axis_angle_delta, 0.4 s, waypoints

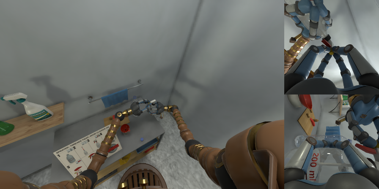R 670 -138 220, 21 98 -3, 71 -13 69, 4, tips 0 -18 174, 5 -4 173, -5 5 173, -19 2 171. L 637 -148 337, 37 -93 -3, 91 36 -22, 12, tips 0 15 178, 16 -4 178, -4 -16 178, -16 3 178. Base. Camera 115 -13 1039, 67 -9 -73, -14 -99 0

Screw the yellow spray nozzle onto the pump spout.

right position: 0.0 0.0 0.0; rotation: -0.81 0.57 0.12 0.3; gripper: 0.0; thumb: 0.0 1.0 -0.5; index: -1.8 0.4 -1.2; middle: 0.5 -1.8 -1.3; ring: 1.0 -0.1 -0.5
left position: 0.0 0.0 0.0; rotation: 0.44 -0.90 -0.04 0.5; gripper: 0.0; thumb: 0.0 -1.1 -0.7; index: -1.5 1.0 -0.8; middle: 1.1 1.8 -1.0; ring: 1.6 -1.0 -0.9
base: 0.0 0.0 0.0
